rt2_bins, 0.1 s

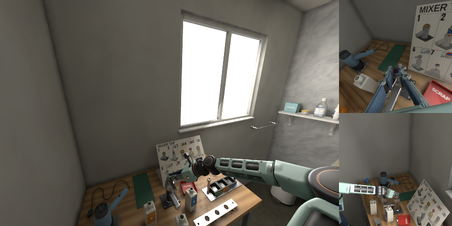R 524 -110 183, 61 51 -60, 64 -77 -1, 16. Base. Camera 2 102 728, 90 -35 -25, -36 -93 0

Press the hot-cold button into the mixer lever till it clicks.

0 128 128 132 128 128 128 238 128 128 128
